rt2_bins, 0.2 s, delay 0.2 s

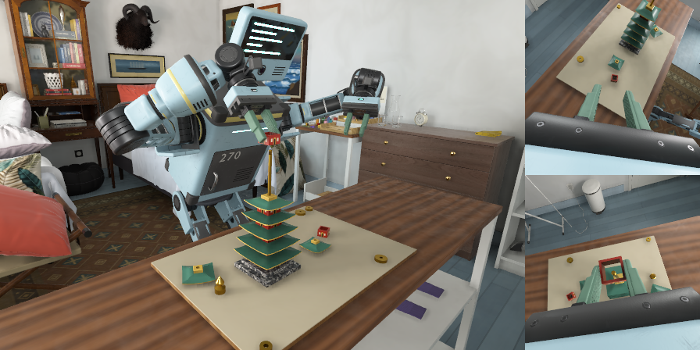R 574 -279 349, 67 0 -74, 1 -100 1, 34. L 533 122 314, 23 -63 -74, -94 -35 0, 37. Base. Camera 1113 -774 477, -72 64 -29, 66 75 2

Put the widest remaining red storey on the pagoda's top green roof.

0 129 129 112 128 128 128 191 128 128 128 128 128 128 170 128 128 128
